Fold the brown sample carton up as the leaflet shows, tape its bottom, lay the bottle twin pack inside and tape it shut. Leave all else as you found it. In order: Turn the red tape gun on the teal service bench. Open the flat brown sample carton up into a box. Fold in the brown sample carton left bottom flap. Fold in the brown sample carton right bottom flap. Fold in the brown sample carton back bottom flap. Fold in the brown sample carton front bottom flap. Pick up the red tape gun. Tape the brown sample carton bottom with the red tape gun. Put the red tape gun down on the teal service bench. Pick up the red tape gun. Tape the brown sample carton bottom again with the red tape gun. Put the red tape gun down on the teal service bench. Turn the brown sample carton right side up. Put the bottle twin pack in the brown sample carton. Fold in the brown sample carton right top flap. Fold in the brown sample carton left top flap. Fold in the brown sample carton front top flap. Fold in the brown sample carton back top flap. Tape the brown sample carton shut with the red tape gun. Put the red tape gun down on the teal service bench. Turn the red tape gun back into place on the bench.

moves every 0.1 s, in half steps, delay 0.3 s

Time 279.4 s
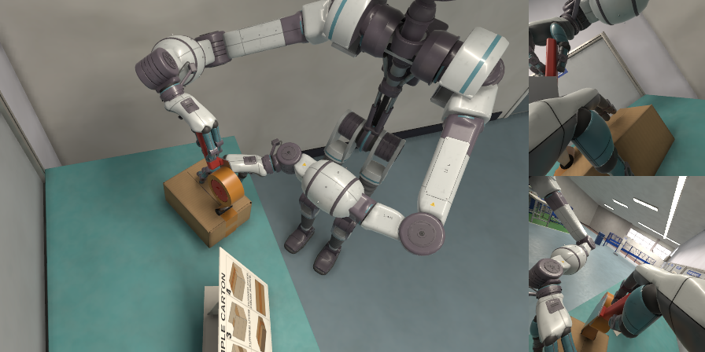C553 R485703427524595480563469429016t520538653i530575654m505575654e478707550 L492757443444582490581557514119t521514652i530371654m505376655e633719378

R493508507 L532524531e515524513
R493508507501500501500 L514528515e510518510
R493508507 L503530503e507514507
R493508507 L497528497e504512507
L496520496e503506506
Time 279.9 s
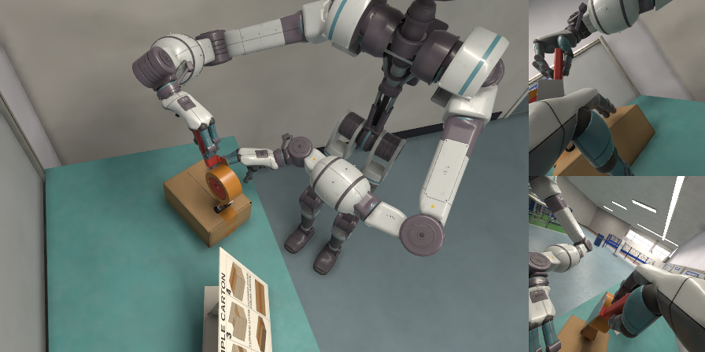C553 R483703429525595480562468429016t520538653i530575654m506576654e478707552 L501760452443582490581557515119t521514652i530370653m506370655e637724381

Le500504503
L496512496
Li499502501m499502501
Li499503501m499503501
hold
